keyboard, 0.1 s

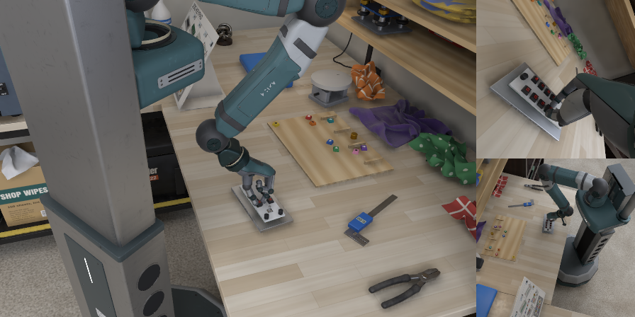R 66 719 801, 7 98 -18, 93 0 36, 1, tips 15 36 124, 16 57 125, 7 45 63. Base. Camera 761, 1 59 81, 100 -2 0

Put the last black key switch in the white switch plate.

> f1 x1
